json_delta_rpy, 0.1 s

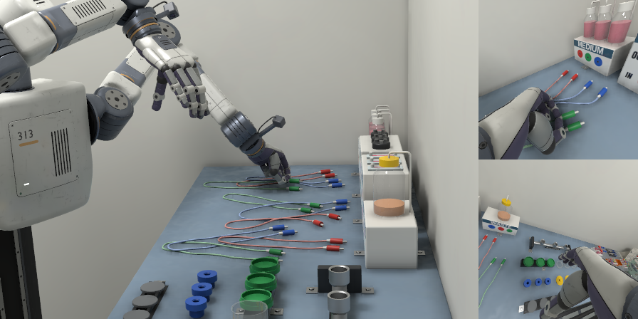R 445 77 345, 0 0 -100, 100 0 0, 96, tips 15 -12 123, 21 106 124, 4 106 125, -13 107 122, -28 104 102. L 243 682 12, 39 15 -91, 36 -93 0, 0, tips 18 -37 106, 19 -52 107, 7 -44 64, -10 -40 58, -21 -40 52. Base. Camera 1456 -972 614, -62 74 -25, 78 63 -5

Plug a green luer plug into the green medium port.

{"left": {"position": {"x": -3.8, "y": 10.4, "z": 11.6}, "rotation": {"roll": 0.0, "pitch": 0.0, "yaw": 1.1}, "index": {"index_x": 0.1, "index_y": 0.9, "index_z": 0.2}, "middle": {"middle_x": 0.0, "middle_y": -1.0, "middle_z": -1.4}, "ring": {"ring_x": -0.9, "ring_y": -1.5, "ring_z": -1.2}}}
